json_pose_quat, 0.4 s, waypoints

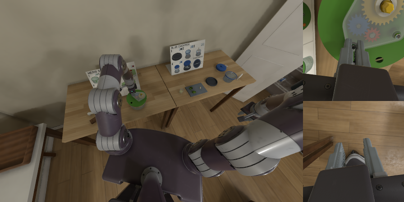R 337 -477 316, 23 -25 -94, -72 -70 1, 34. L 470 274 132, 0 0 -100, -85 -53 0, 8. Base. Camera 8 13 871, 50 10 -86, 20 -98 0
{"right": {"position": [0.337, -0.477, 0.316], "rotation": [0.069, 0.908, -0.382, 0.157], "gripper": 0.034}, "left": {"position": [0.470, 0.274, 0.132], "rotation": [0.001, 0.874, -0.486, 0.000], "gripper": 0.008}, "base": [0.000, 0.000, 0.000]}

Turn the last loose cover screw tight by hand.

{"right": {"rotation": [0.070, 0.908, -0.382, 0.157]}, "left": {"position": [0.470, 0.274, 0.131], "rotation": [0.001, 0.860, -0.511, 0.000], "gripper": 0.000}}
